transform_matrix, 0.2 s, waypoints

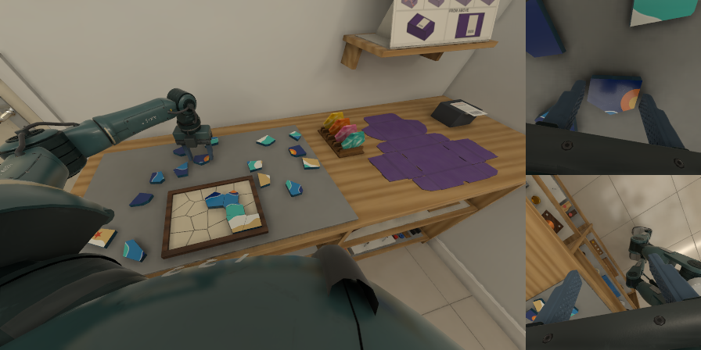R 311 -345 337, -1 0 -100, -96 -27 1, 80. L 499 406 30, 0 0 -100, 37 -93 0, 65. Base. Head 19 48. Camera 104 26 485, 63 22 -74, 33 -94 0
right matrix: 0.272 -0.962 -0.012 0.311 -0.962 -0.272 0.000 -0.345 -0.003 0.012 -1.000 0.337; gripper: 0.080
left matrix: 0.931 0.366 0.003 0.499 0.366 -0.931 -0.001 0.406 0.002 0.002 -1.000 0.030; gripper: 0.065
base: 0.000 0.000 0.000
head: 0.335 0.839

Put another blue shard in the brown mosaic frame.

right matrix: 0.285 -0.958 -0.012 0.311 -0.958 -0.285 0.003 -0.345 -0.006 0.011 -1.000 0.337
left matrix: 0.935 0.353 0.004 0.499 0.353 -0.935 0.000 0.406 0.004 0.001 -1.000 0.031; gripper: 0.047
head: 0.334 0.838
